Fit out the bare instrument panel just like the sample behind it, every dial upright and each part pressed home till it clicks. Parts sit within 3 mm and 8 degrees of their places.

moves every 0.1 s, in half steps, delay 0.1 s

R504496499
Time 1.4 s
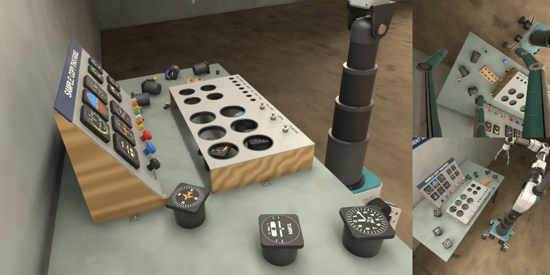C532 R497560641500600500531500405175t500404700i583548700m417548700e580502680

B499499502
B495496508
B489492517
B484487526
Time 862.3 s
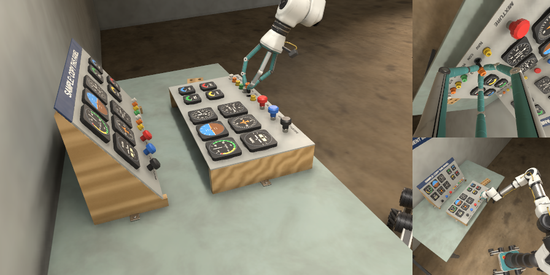C532 R530618522446584496424449461014t500487699i512506699m487506699e616499578

R509518495e488504487
R506516498e487502485
R502512499e487502485
R502508501e488500487
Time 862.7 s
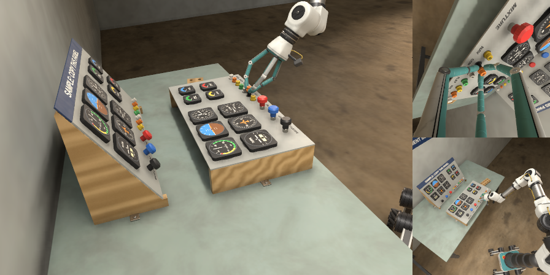C532 R530621521439579494428441463014t500487699i512506699m487506699e615499576

Re491498490
hold
hold
hold
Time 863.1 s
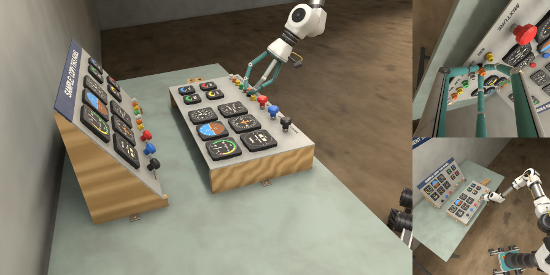C532 R530622521439579494428441463014t500487699i512506699m487506699e614498576

hold
Rt500506499i488495496m512495496
Rt500501500i500500501m500500501
Rt500499500i501500500m499500500
Rt500498499i501501499m499501499
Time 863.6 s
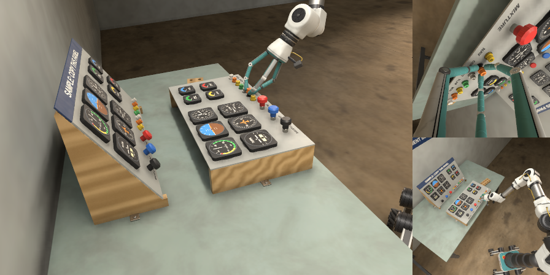C532 R530622521439579494428441463017t500486699i514507700m486507700e614498576

Rt500498499i501501499m499501499
Rt500498500i502501500m498501500
R504496499t500495500i504503500m496503500
Rt500495500
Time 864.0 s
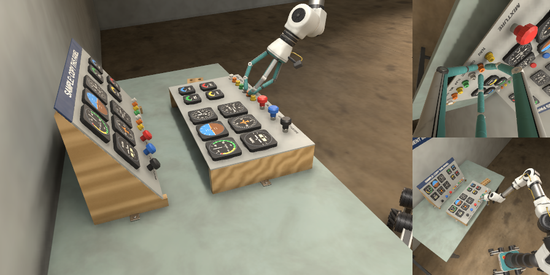C532 R530622521439579494428441463023t500483699i516508699m483508699e614498576

Rt500495501
Rt500495501m499501500
hold
Rt500495502
R504496499t500494502
R504494501
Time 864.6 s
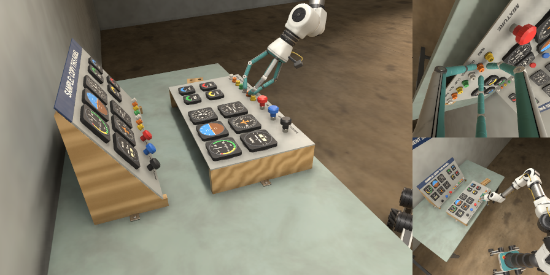C532 R531622521439579494428441463029t500480699i518510699m481510699e614498576

R504488501
R502478499499500498500t500494501
R498474501501500489500t500495501
R494474500502500479500t500501500
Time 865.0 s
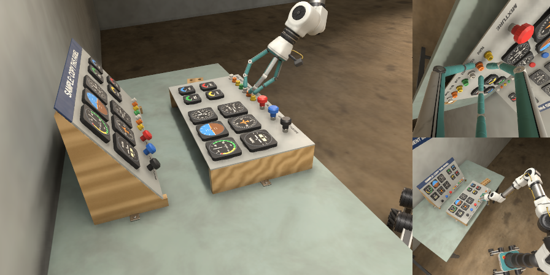C532 R531620521440580494427442463033t500474700i518510699m481510699e615497577

R490478501504500465500t500503499
R487482498504500457500t500504499
R489486497504500451500
R489490497506500444500
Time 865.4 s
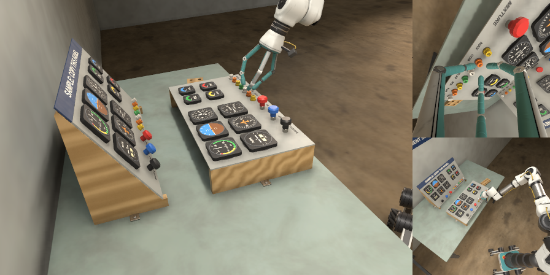C532 R529617522458591496417460462030t500478699i518510699m481510699e614495575

R490490495507500438500
R495492489505500438500
R498492486503498445500
R503492489501498462500
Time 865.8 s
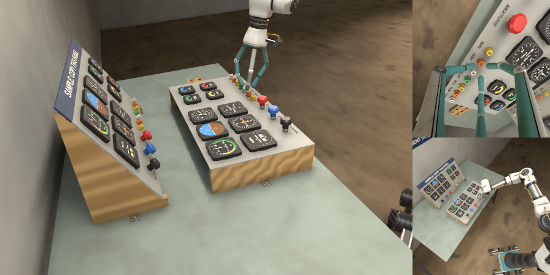C532 R529617522489599500408490461030t500478699i518510699m481510699e606499565

R504492493501500477500i500501500
R506494498501500489500
hold
hold
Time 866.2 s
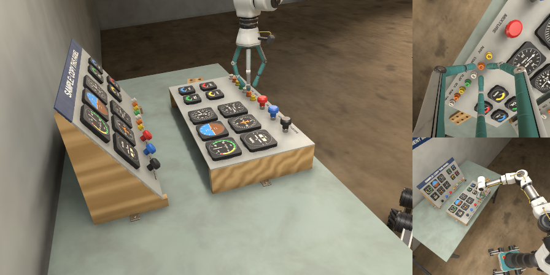C532 R529617521500600500408500461030t500478699i518511699m481510699e604501560

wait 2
R502494499t500504500i497498500m503499500
R502492499t500508500i494496500m506497500
R504490499t500511500i491494500m510495500
R504492501t500505498i494497498m506497498
